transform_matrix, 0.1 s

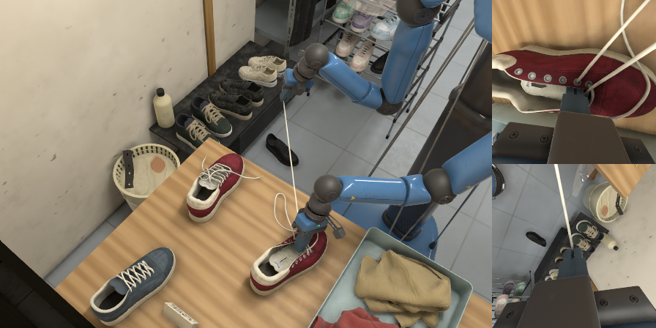R 317 -431 992, 19 -33 -93, 86 -41 32, 3. L 583 -2 877, 40 13 -91, -92 10 -39, 2. Base. Camera 1045 342 2039, -35 -47 -81, -82 57 2
right matrix: 0.478 0.858 0.188 0.317 0.854 -0.405 -0.326 -0.431 -0.203 0.317 -0.927 0.992; gripper: 0.003
left matrix: -0.040 -0.917 0.397 0.583 -0.987 0.098 0.127 -0.002 -0.156 -0.386 -0.909 0.877; gripper: 0.002
base: 0.000 0.000 0.000

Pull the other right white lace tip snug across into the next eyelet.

right matrix: 0.480 0.857 0.186 0.317 0.853 -0.406 -0.328 -0.433 -0.206 0.316 -0.926 0.992; gripper: 0.000
left matrix: 0.016 -0.919 0.394 0.583 -0.956 0.101 0.275 0.000 -0.293 -0.381 -0.877 0.879; gripper: 0.000
